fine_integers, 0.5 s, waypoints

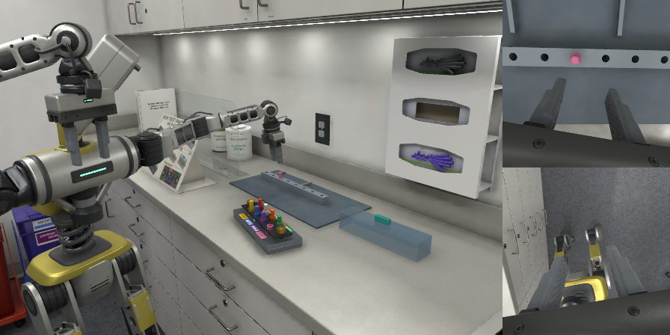R 369 -135 406, 0 0 -100, 0 -100 0, 47. L 153 764 135, 7 13 -99, 88 -48 0, 46. Base. Camera 1080 -510 610, -61 73 -31, 77 63 -4
36923,-13511,40628,-31412,6,-3,4655,15331,76442,13459,-26332,-15681,-1966,4648,0,0,0

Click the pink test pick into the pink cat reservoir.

36933,-13508,40617,-31420,7,7,4655,14161,78778,9880,-26267,-15629,-2006,4648,1,0,2
